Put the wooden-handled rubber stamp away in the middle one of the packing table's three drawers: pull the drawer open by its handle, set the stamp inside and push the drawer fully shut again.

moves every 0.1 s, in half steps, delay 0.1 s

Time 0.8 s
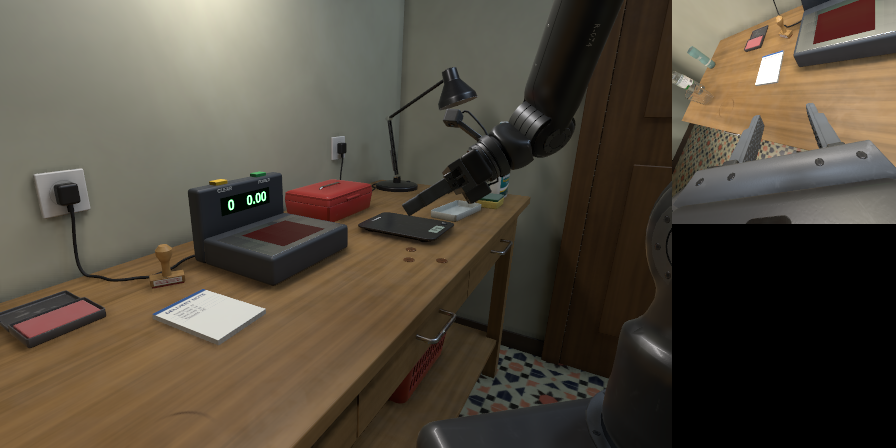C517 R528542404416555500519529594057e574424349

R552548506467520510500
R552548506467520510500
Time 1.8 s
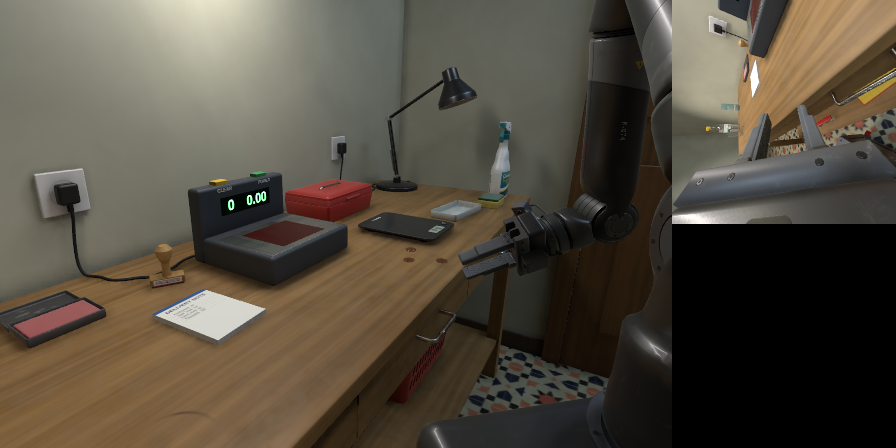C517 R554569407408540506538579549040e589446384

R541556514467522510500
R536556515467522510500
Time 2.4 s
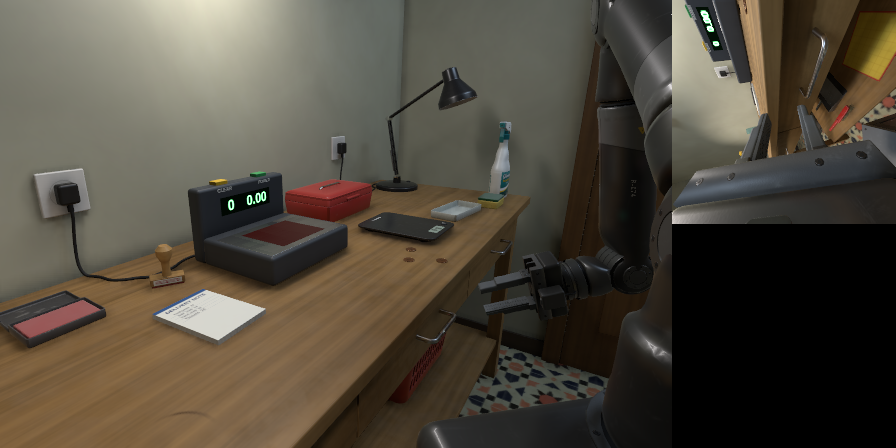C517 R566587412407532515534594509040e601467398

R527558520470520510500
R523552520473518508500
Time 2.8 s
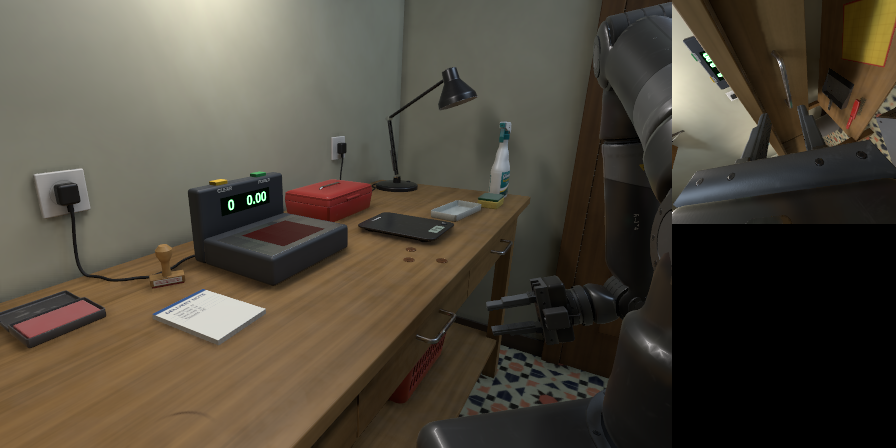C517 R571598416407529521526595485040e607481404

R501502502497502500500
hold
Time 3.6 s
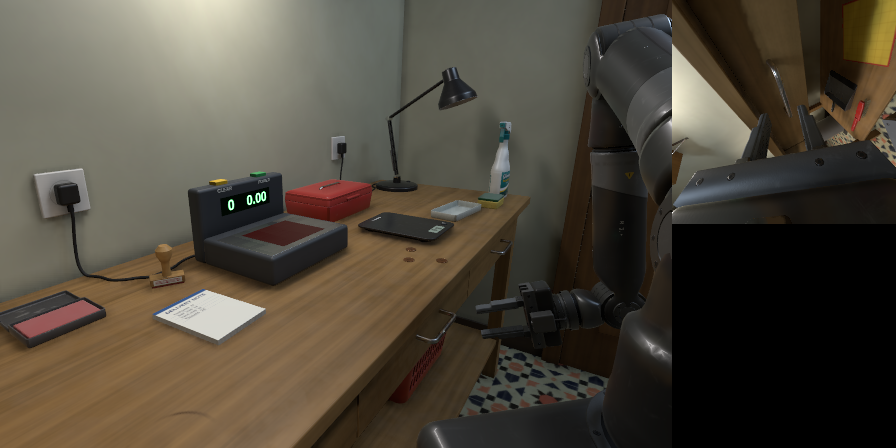C517 R566601419407529522525595482040e605484406

R438520521
R446516518500500500460
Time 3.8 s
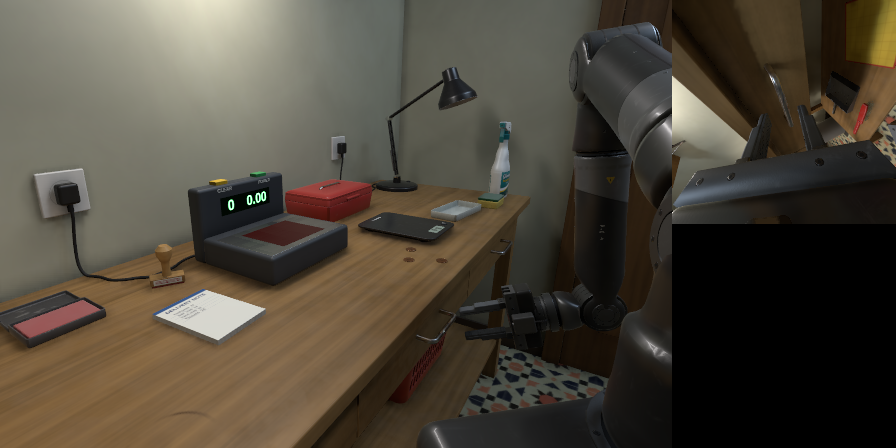C517 R559604422407529522525595482040e602486408

R455514514
R463512511
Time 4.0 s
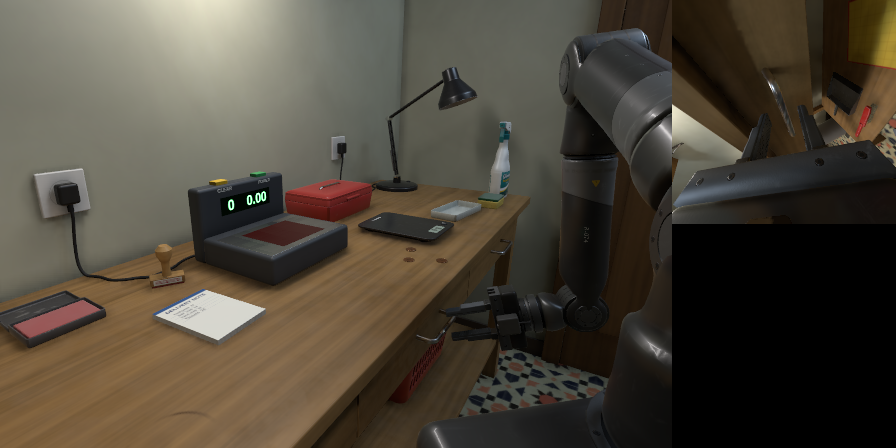C517 R553605424407529522525595482040e599488409

R476506505
hold
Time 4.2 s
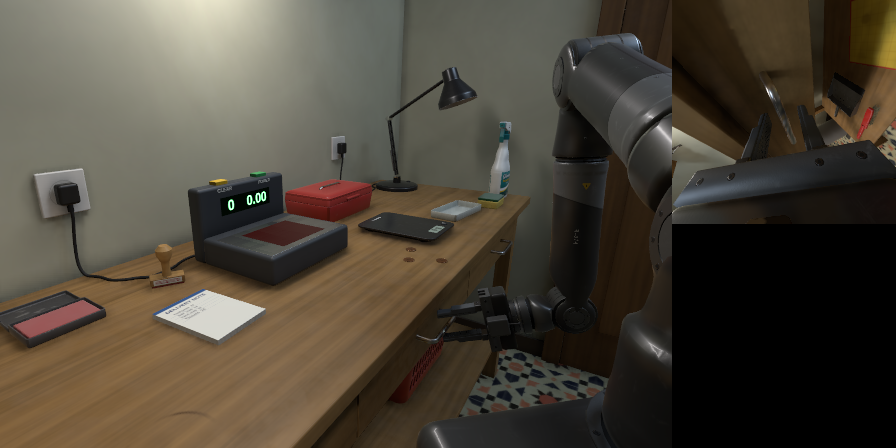C517 R550607425407529522525595482034e597489410

hold
hold
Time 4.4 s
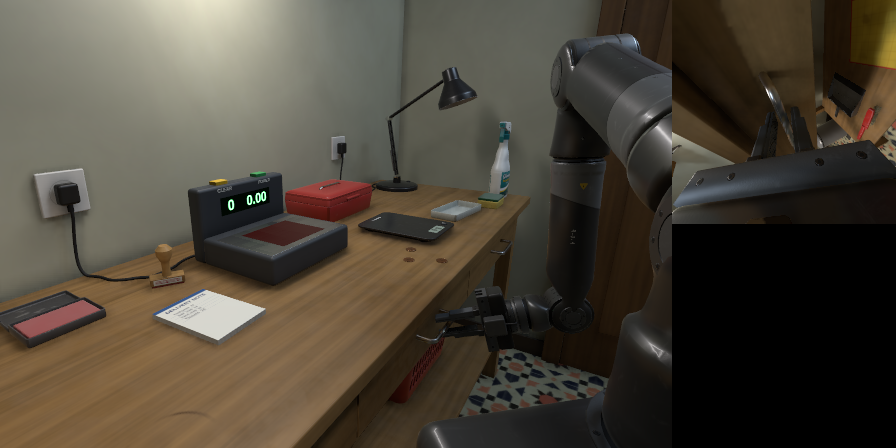C517 R549607425407529522526595482016e596489410

hold
R500496500
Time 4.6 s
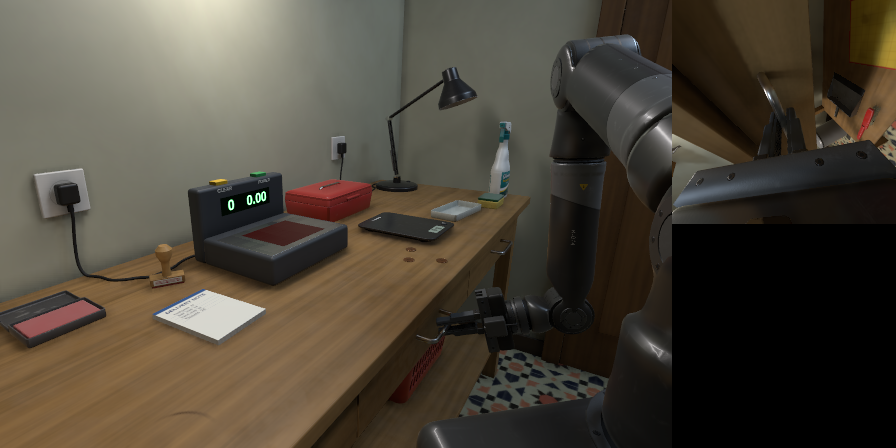C517 R549607425407529522526595482010e596489410

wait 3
R520496487
R544496472
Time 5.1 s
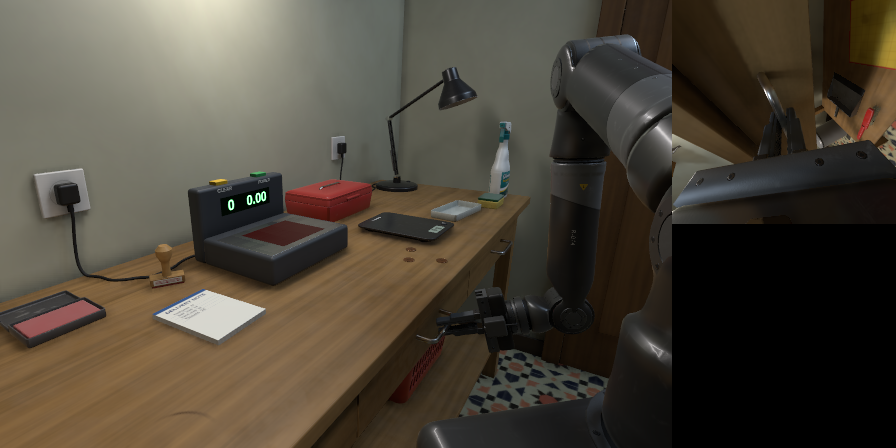C517 R549607425407529522526595482010e596489410

R571496454
R582496446e544504489
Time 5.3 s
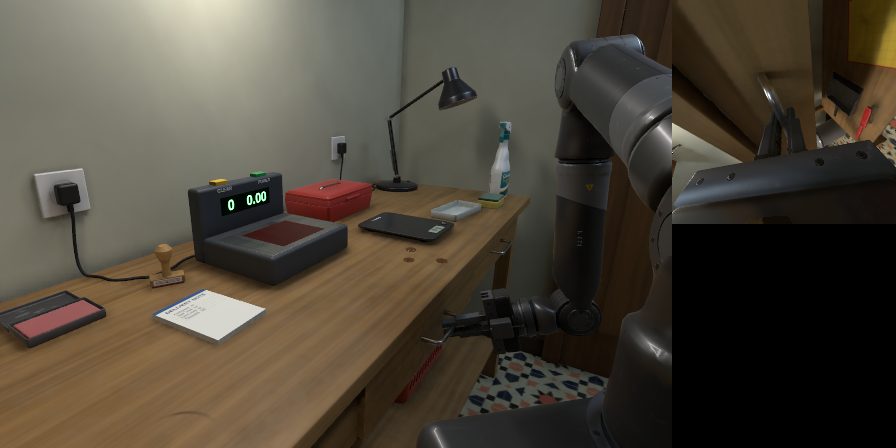C517 R553607422407529522526595482010e599489410

R590496440
R591498441
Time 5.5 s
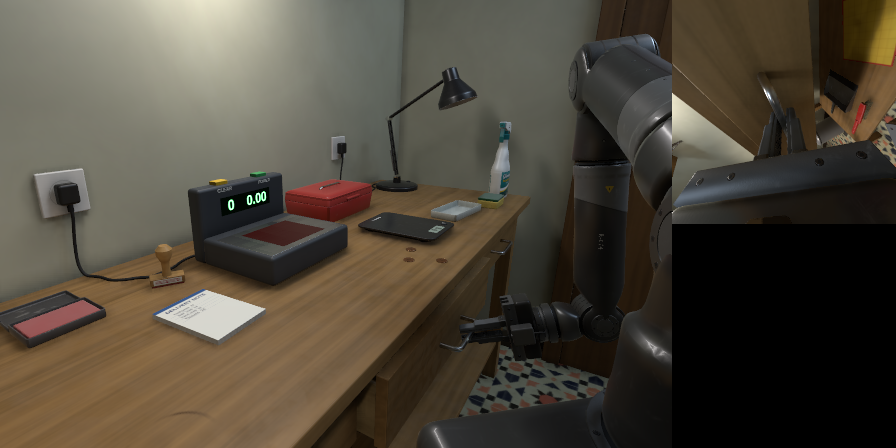C517 R561607417407529522525595482010e603490409

R591498441502500499500
R589498443
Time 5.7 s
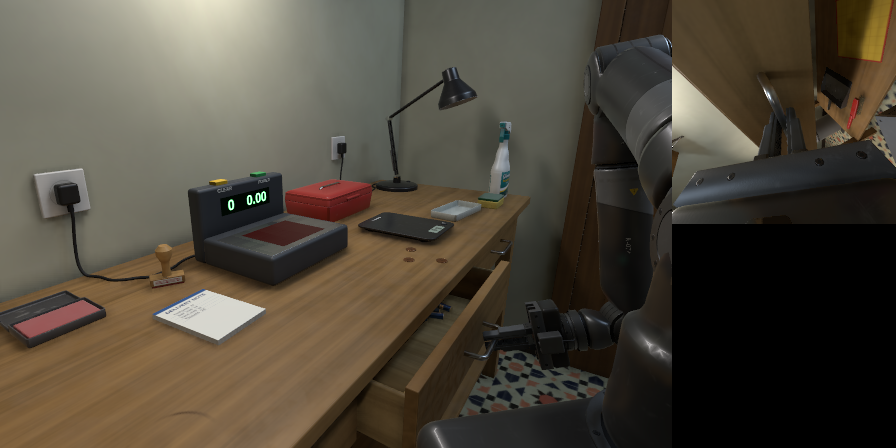C517 R570607411407529522525595482010e609491407

R588498444
R583498447
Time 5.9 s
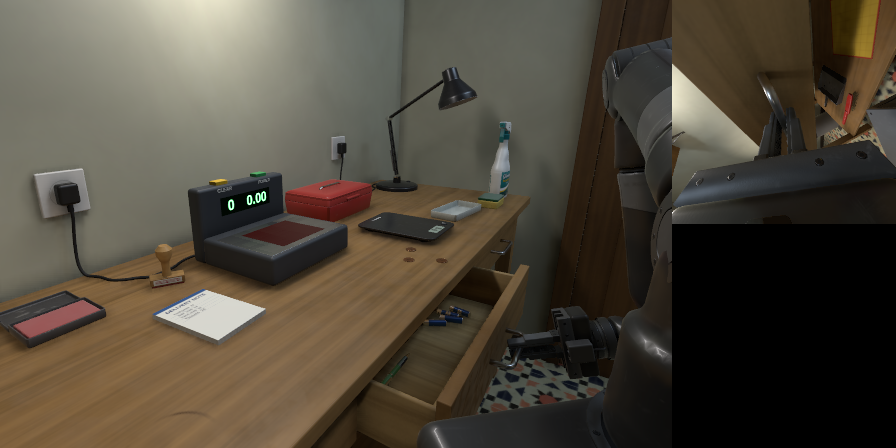C517 R579607404407529522525595482010e615492405

R569498455
R553498467502500499524
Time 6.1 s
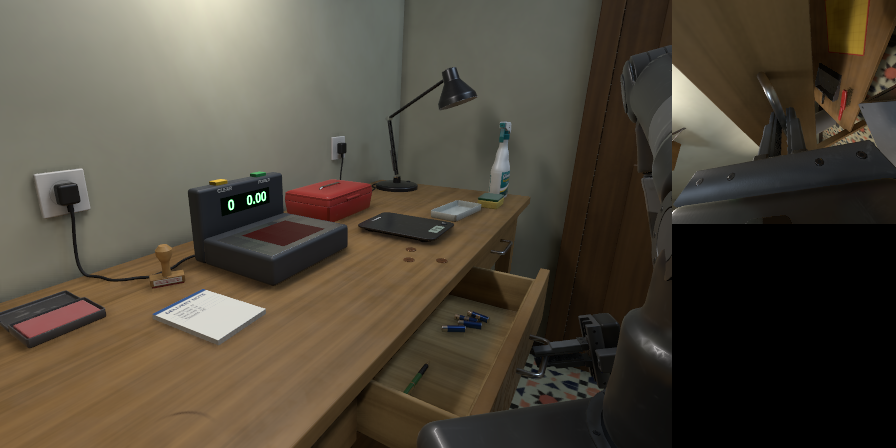C517 R588607399407529521525595482010e621493403

R530498483
R512498493
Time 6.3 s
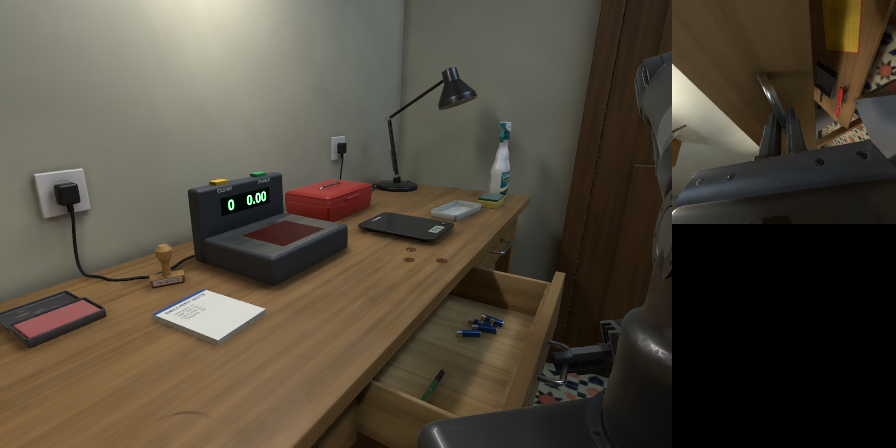C517 R593607395407529521525595482010e624494401

hold
hold
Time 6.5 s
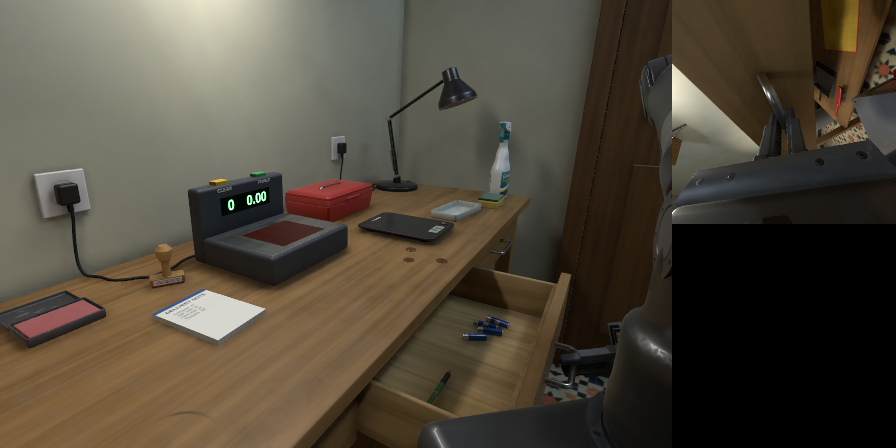C517 R595607394407528521525595483013e625494401

hold
hold
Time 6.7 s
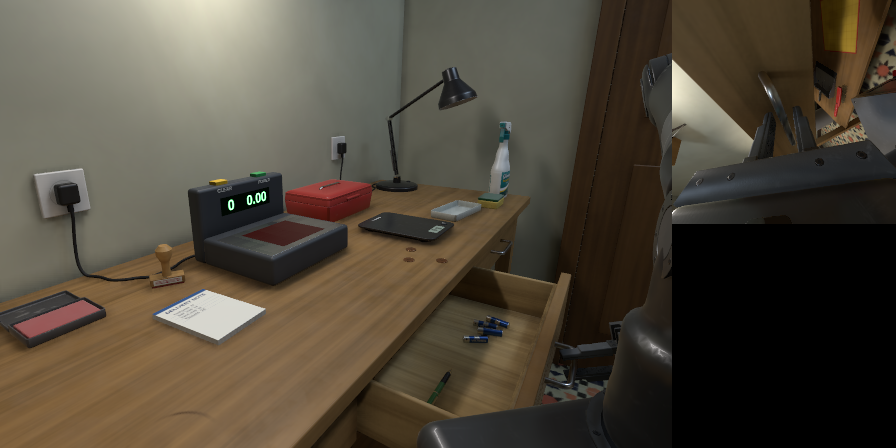C517 R595607394407529522525595483031e625494400

hold
hold
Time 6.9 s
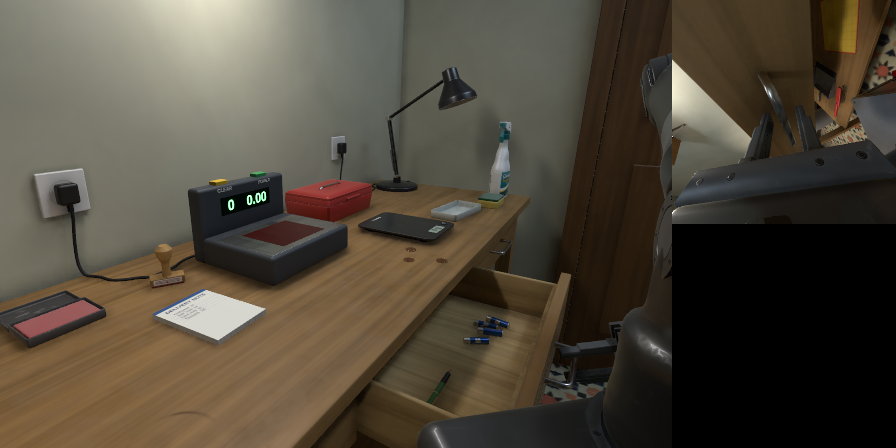C517 R595607394407529522526595483034e625494400

hold
hold
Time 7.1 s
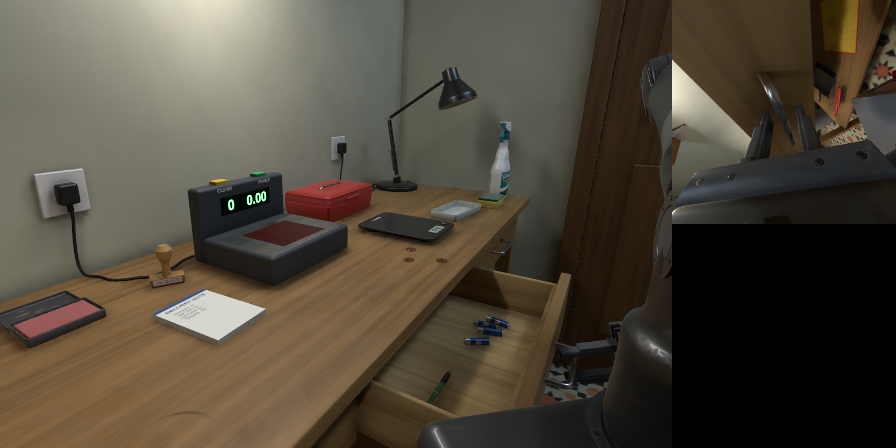C517 R595607394407529522526595483034e625494400

hold
R526490485500496490500
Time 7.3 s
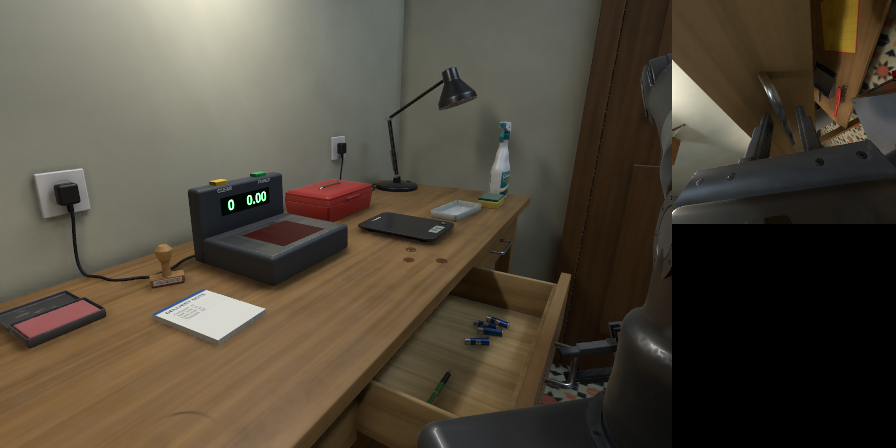C517 R595607394407529522526595483034e625494400

R551478471502492479500e490458490
R553472465503490470500e477438490
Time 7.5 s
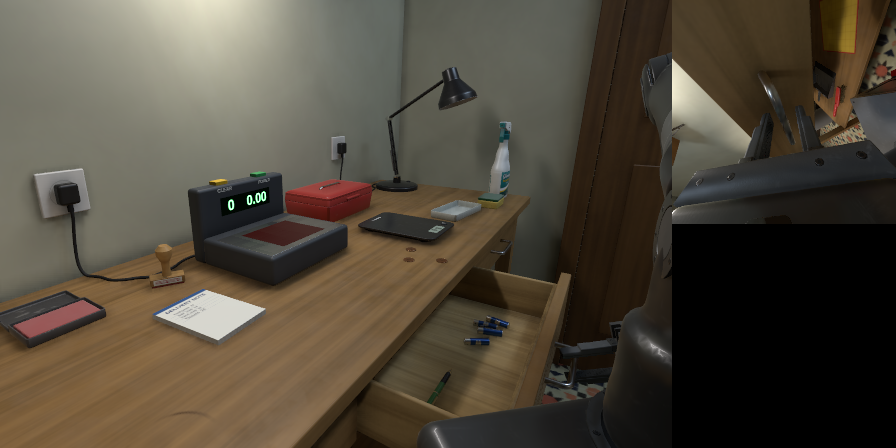C517 R597606393407531521528595483034e625492400

R535470463505486466500e464430489
R519468468507484462500e449420489
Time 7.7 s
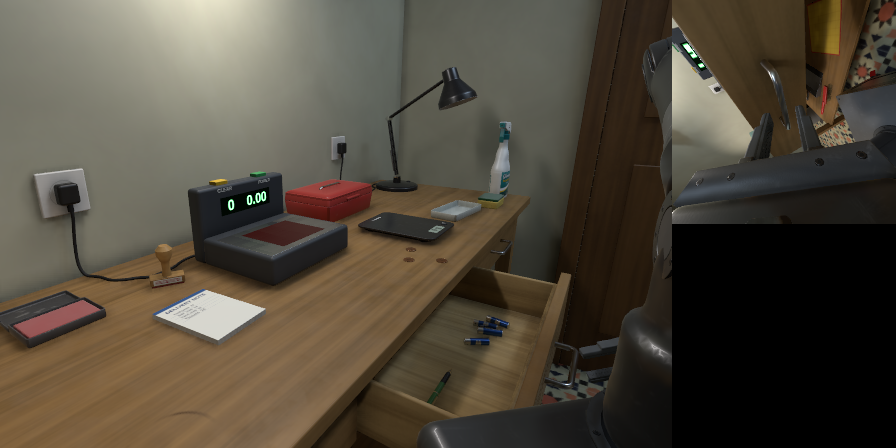C517 R603603389410540518538591485034e623486399

R505466474507484462500
R486460481506482465500
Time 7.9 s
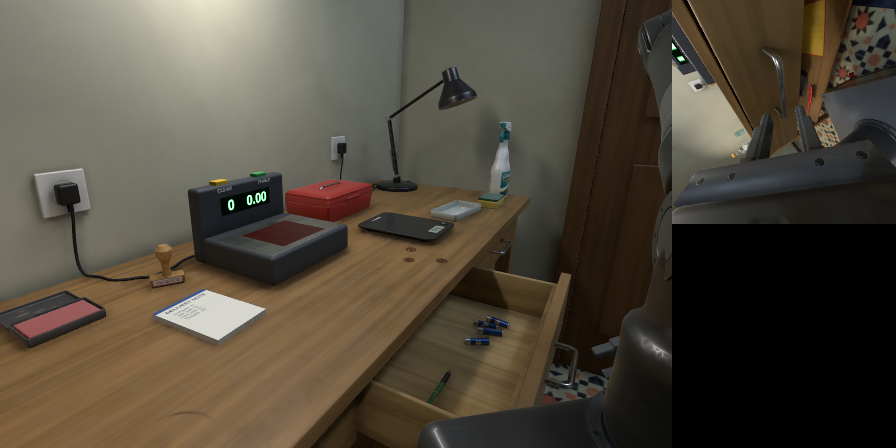C517 R605600386416552514551586490034e618478397

R467454490507480467500
R444446502509480468500
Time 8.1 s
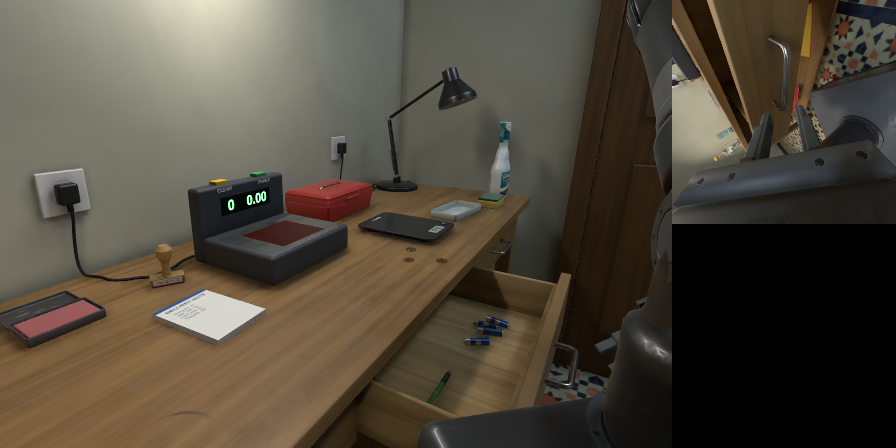C517 R604596383422562511562578495034e611468396

R425440514508480471500
R411440522508480477500
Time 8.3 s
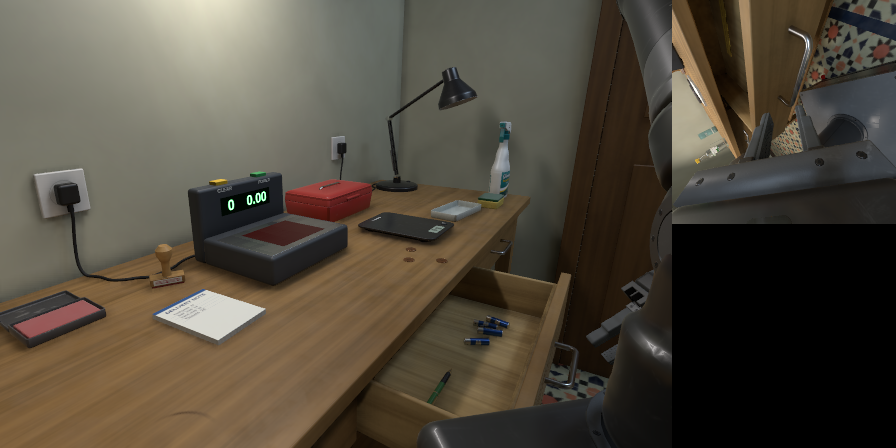C517 R599591384429571507571571503034e600458392

R405444527508482481500
R402448529509484486500
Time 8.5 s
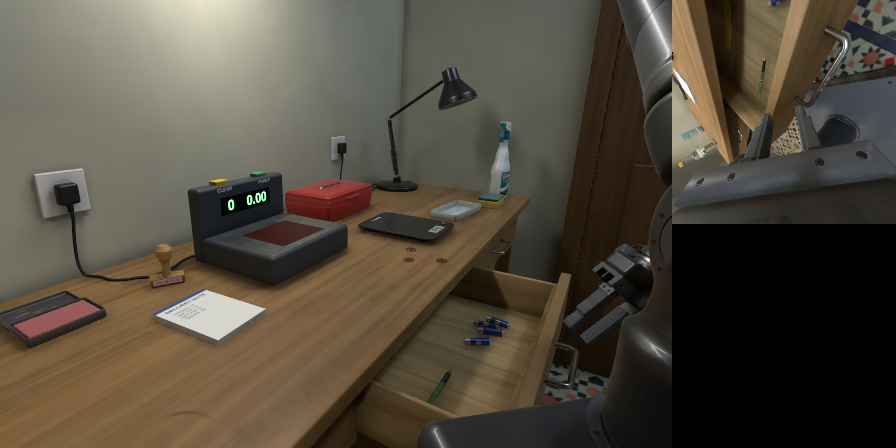C517 R590584386436577505577564510034e588447385

R401450532509484488500
R400454533508484491500
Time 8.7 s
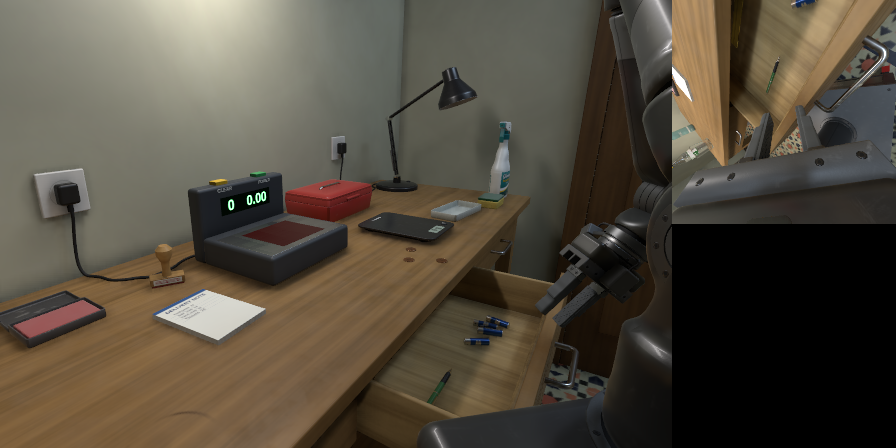C517 R580579389440580503579558516034e578438376

R397456533507486492500
R397458533507486492500
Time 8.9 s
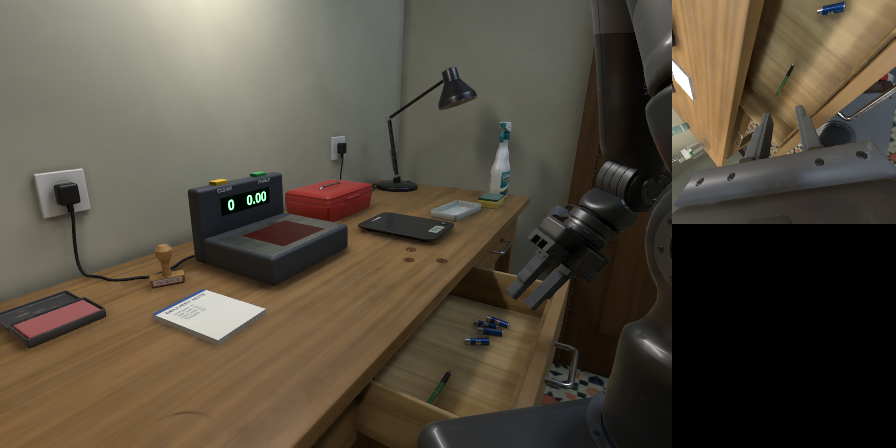C517 R569574392443582502580555523034e571433368

R395460534508486494500
R394464532508488494500
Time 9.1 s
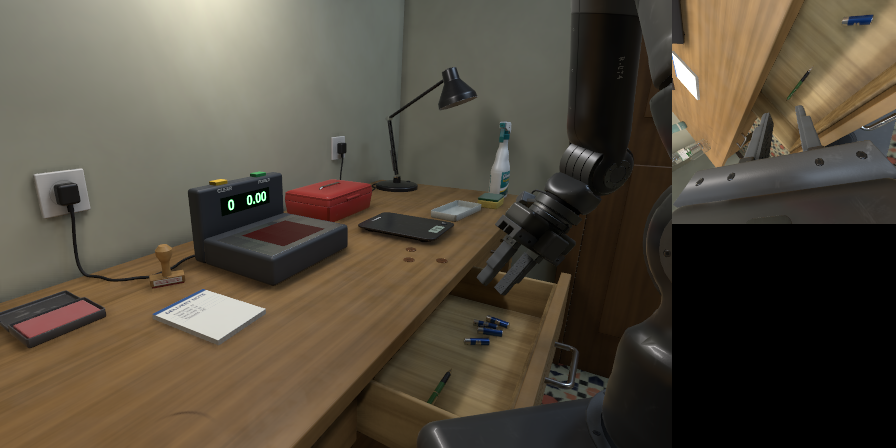C517 R558570396446584501581552528034e566429360

R394466532508488494540
R391468532508486494540
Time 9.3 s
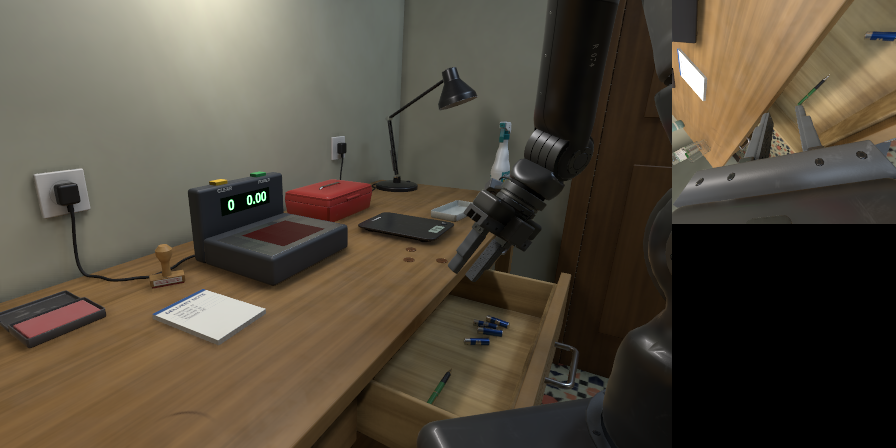C517 R547566400448585501581549533034e562427355

R392472529508486494540
R390474528509488496540
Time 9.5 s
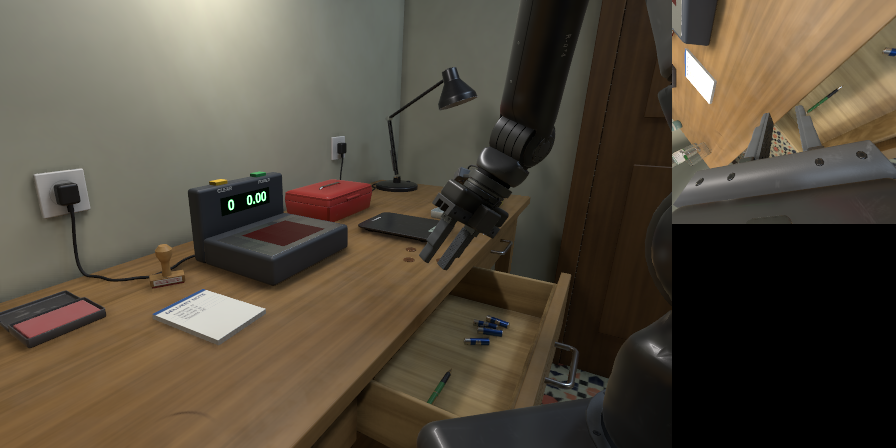C517 R536563403450587501580546539034e559425351

R390478528509488496540
R388480527510486493540
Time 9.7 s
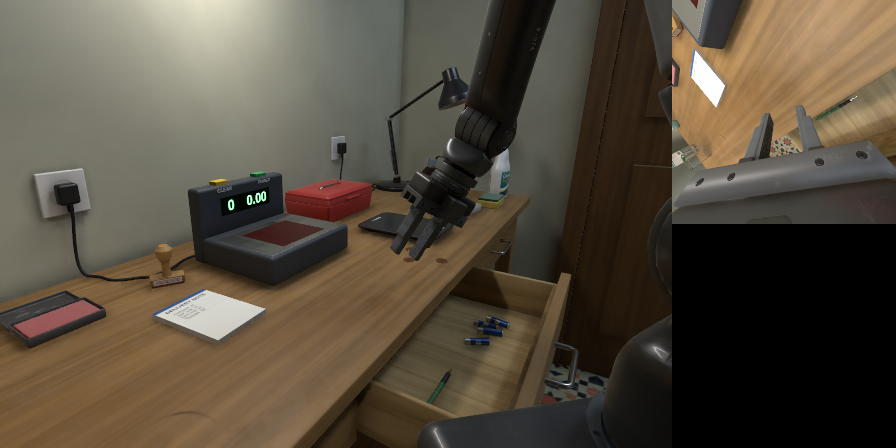C517 R525560406452588501579542544038e556425349

R388484524510486493540e450510493
R387486523511486494540
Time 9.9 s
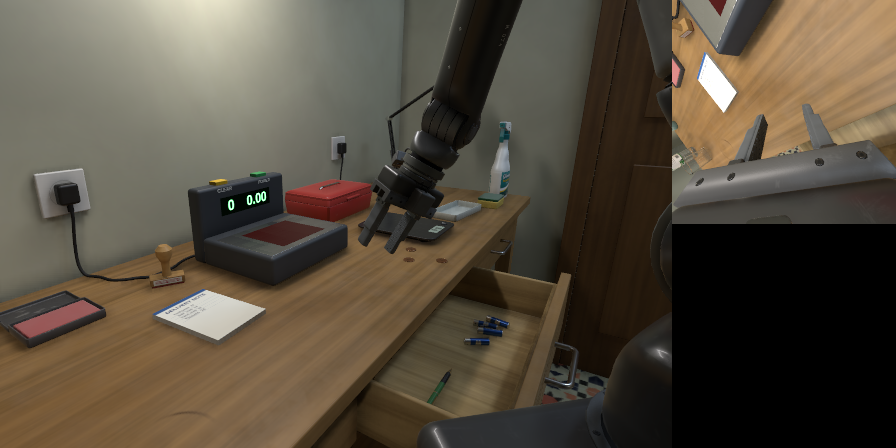C517 R513558409454589502578539549056e552426348

R387490520511488494535
R387492520511488492500
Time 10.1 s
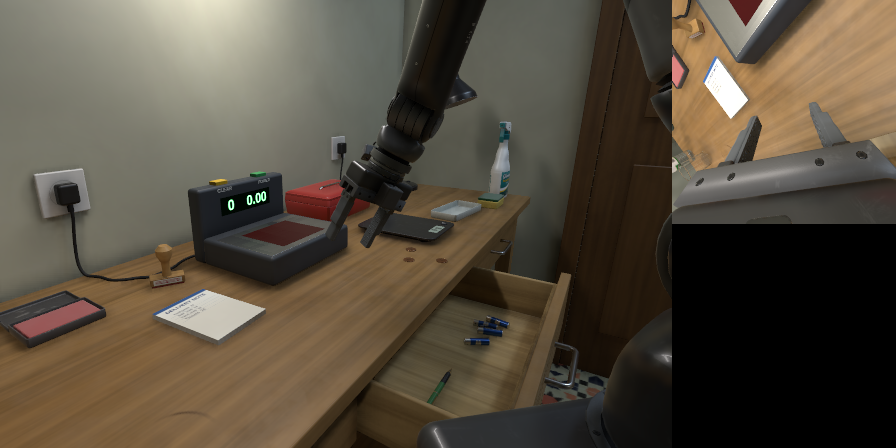C517 R501557412457590503576535555074e546427348

R386494518511486492500
R385494517512486493500
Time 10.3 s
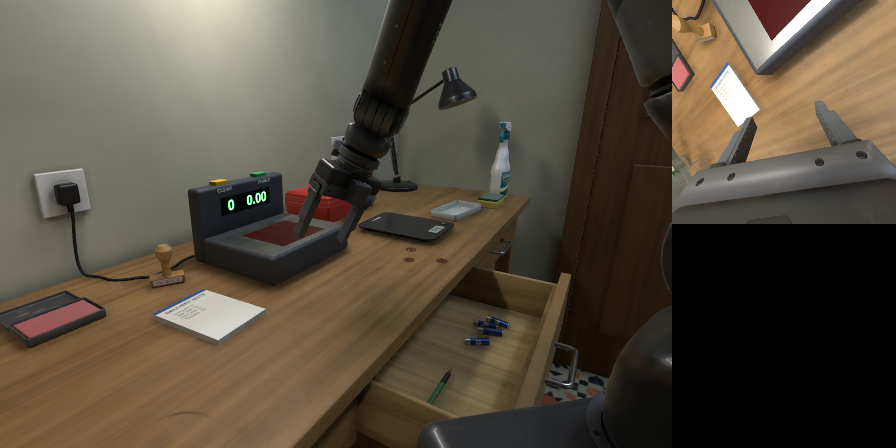C517 R489556414459591504575530559089e540429347

R386494516512488493500
R385496514514488492500
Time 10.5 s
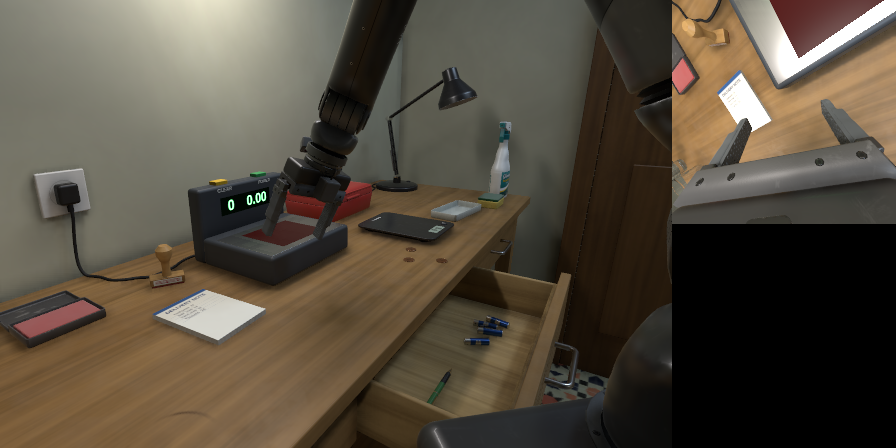C517 R477556416462592506572526564100e533432347

R385496514514486492500
R386496511514486492500
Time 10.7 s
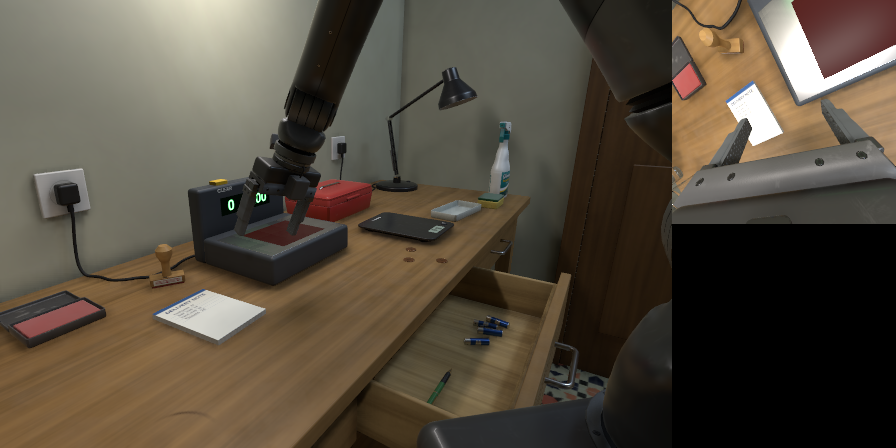C517 R465555418465593509570520568100e526435347

R386494511514488492500
R383494508514488492500
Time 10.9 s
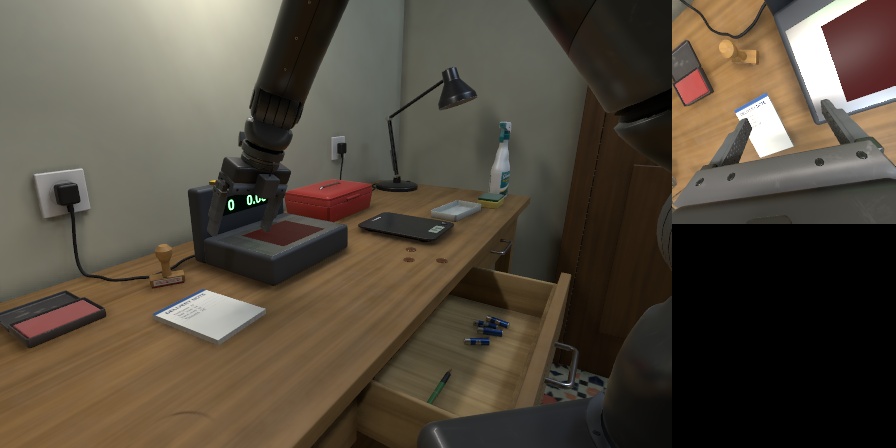C517 R453555419467594511567515573100e518440346

R386492508514488492500
R396490506512488493500
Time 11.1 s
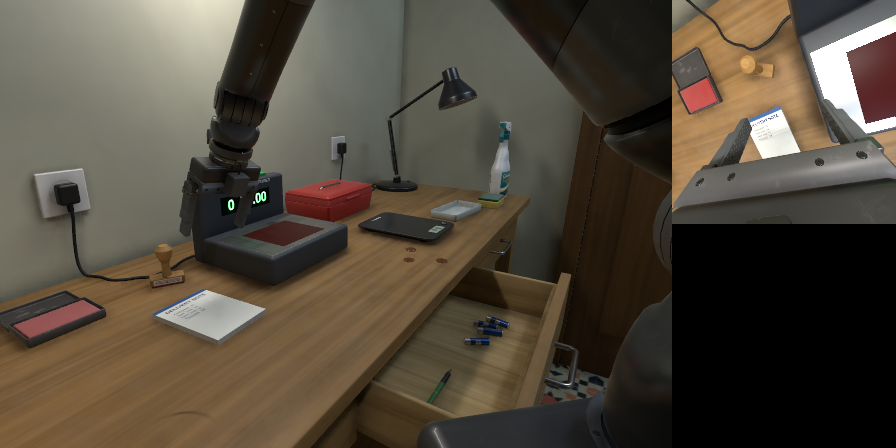C517 R441554420470594514564509576100e510445344

R412490503511490494500
R447494503508494497500
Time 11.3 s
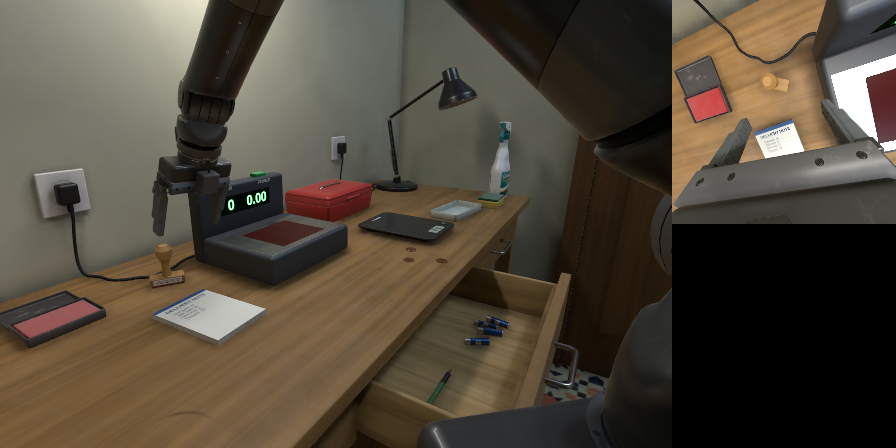C517 R430553421472594517560504580100e503451342

hold
hold
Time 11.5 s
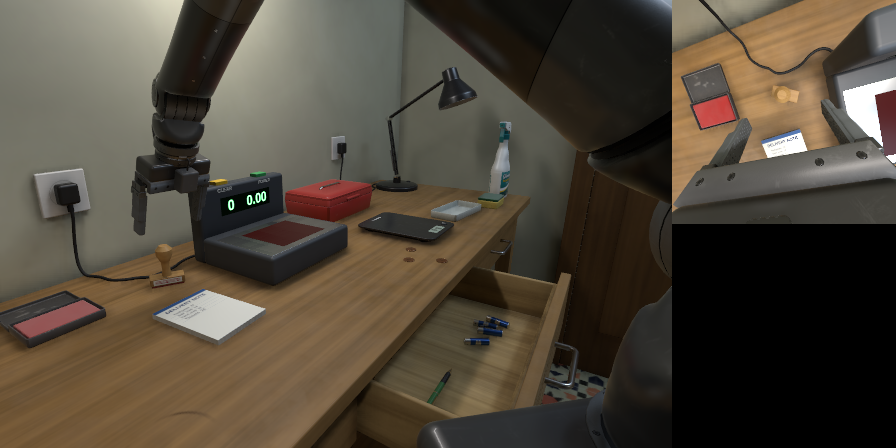C517 R423553421473594519558500581100e499455342

hold
hold
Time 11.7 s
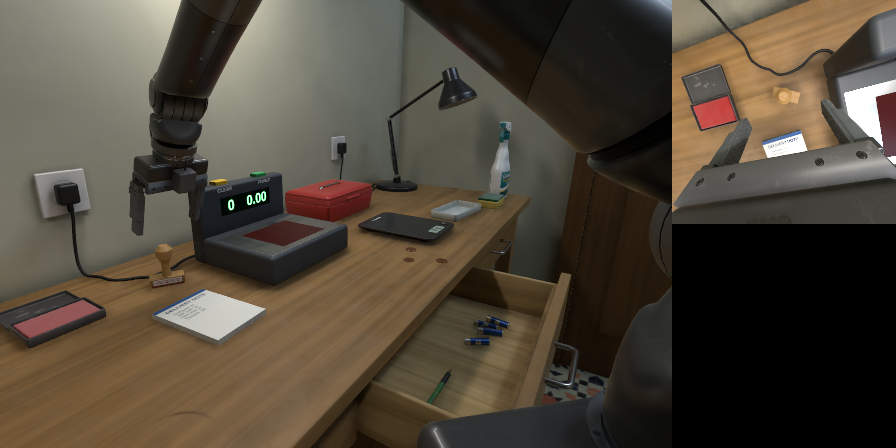C517 R423553421473594519558500581100e499455342

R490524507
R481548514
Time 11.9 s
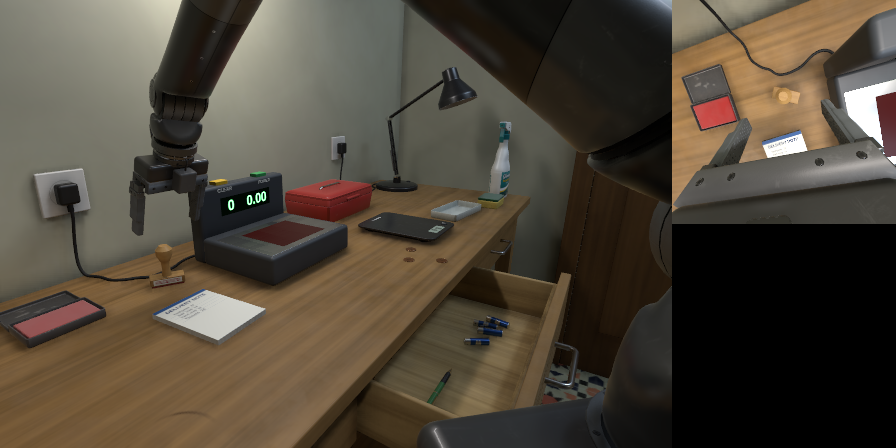C517 R423553421473594520558500581100e499455342

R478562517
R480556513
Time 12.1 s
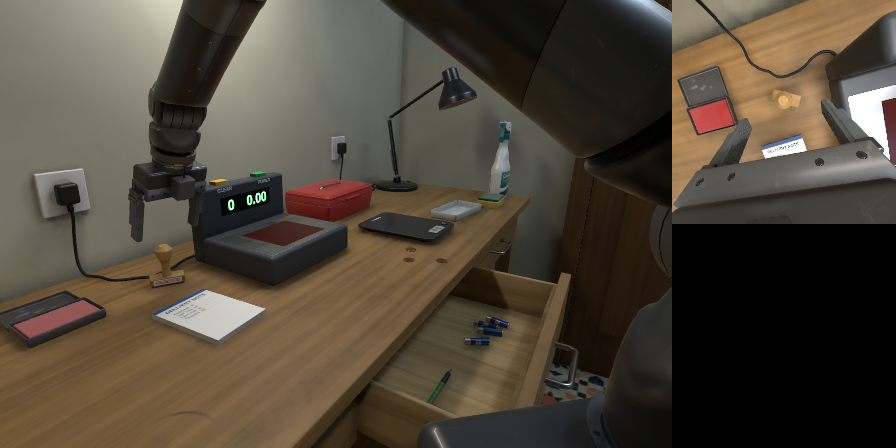C517 R421558423473594519558500581100e497458344

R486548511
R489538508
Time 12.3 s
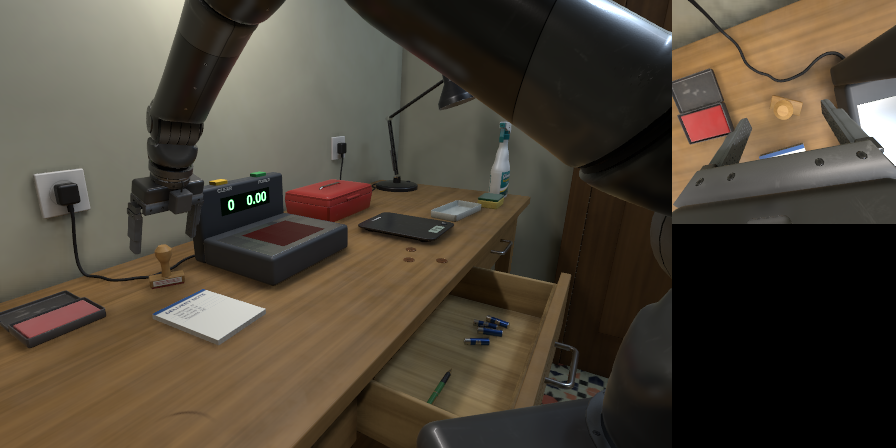C517 R419564424473594519558500581100e495463346

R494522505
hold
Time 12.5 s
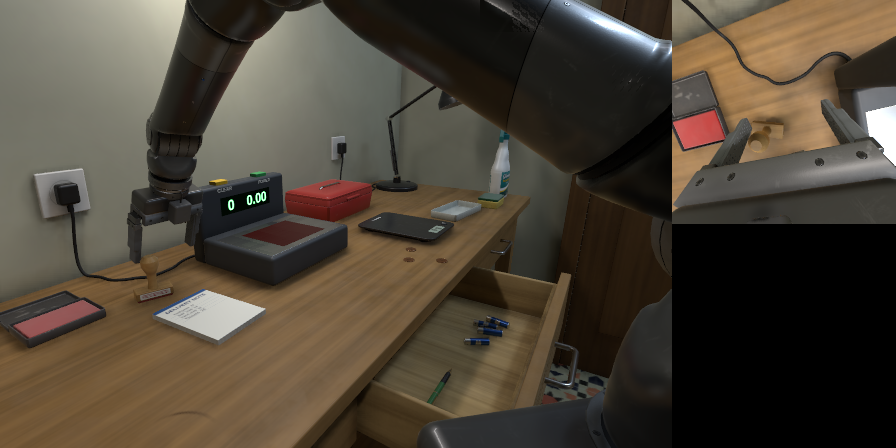C517 R418568425473594519558500581100e493466347

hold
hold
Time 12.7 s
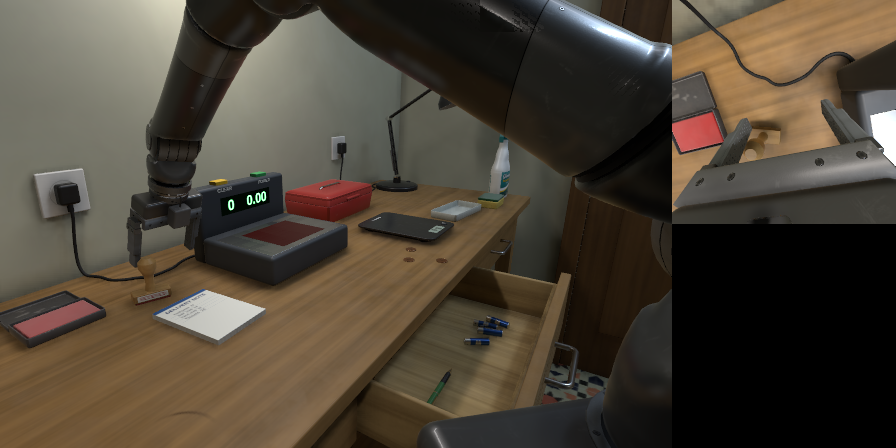C517 R417569425473594519558500581100e493466348

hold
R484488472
